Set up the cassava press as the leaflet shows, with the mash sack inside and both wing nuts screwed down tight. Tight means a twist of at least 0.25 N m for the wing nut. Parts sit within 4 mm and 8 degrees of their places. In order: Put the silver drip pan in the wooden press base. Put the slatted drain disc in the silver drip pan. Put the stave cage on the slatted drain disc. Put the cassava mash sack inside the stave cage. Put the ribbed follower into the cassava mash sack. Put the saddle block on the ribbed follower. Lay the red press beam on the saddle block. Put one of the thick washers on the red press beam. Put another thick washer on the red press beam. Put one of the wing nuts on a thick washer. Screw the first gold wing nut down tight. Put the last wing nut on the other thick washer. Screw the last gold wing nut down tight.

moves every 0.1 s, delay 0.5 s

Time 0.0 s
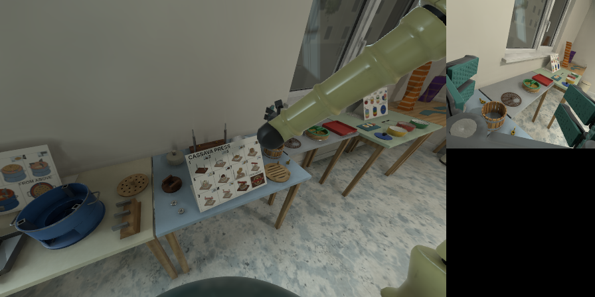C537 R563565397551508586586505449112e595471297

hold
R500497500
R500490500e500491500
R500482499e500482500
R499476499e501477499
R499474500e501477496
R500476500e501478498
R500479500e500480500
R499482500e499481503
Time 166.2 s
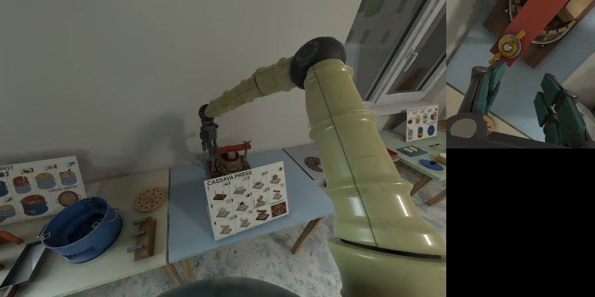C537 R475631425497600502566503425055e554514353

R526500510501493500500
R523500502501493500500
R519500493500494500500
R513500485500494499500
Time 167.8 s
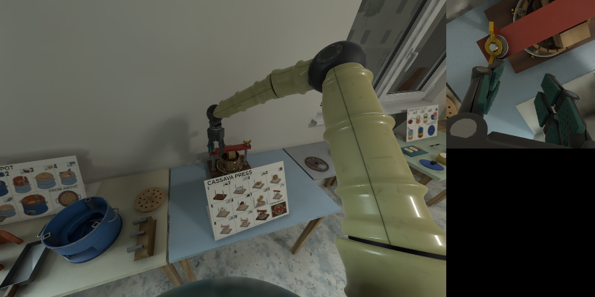C537 R485631423497600502590503457056e566516353

R511501533501493500500
R516501528501493500500
R519500521501494500500
R520499513501494500500
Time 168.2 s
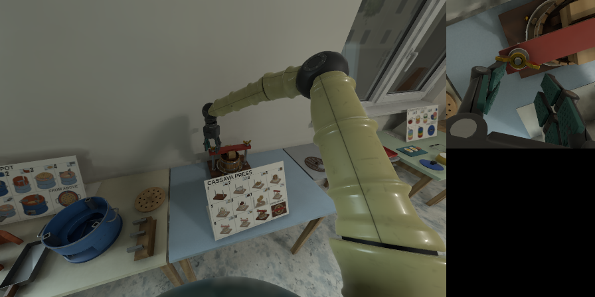C537 R479631430497600501595503468055e561521356

R520500502500493500500
R518500492500493500500
R515500483500494500500
R510500475500494500500
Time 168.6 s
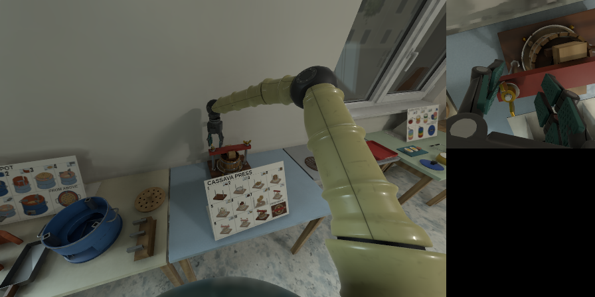C537 R483631442497600501597503476056e561530360

R503499469500493500500
R497499468500492500500
R491499471500493499500
R486499478500494500500
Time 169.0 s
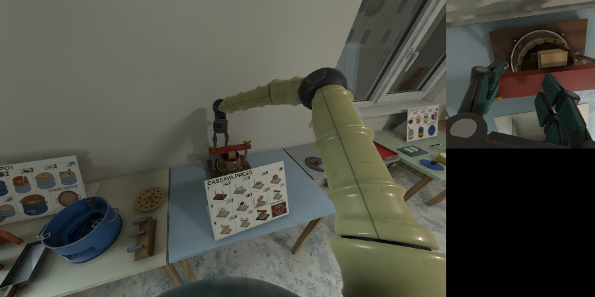C537 R492631443497600501599503487056e567531360

R482500486499493500500e491495500
R481500497499493500500
R479500507499493500500
R480500517500493500500
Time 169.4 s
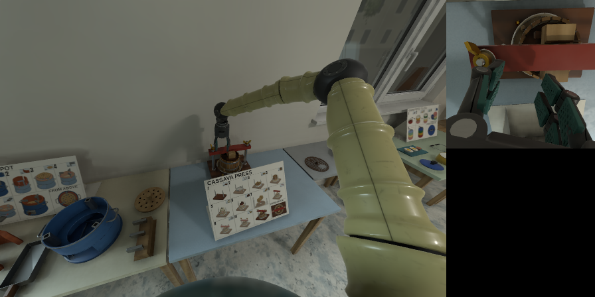C537 R493631431497600502600503498056e575525356

R483500527500493500500
R487503526500491500500
R491508515501487500500
R495511503501478500500
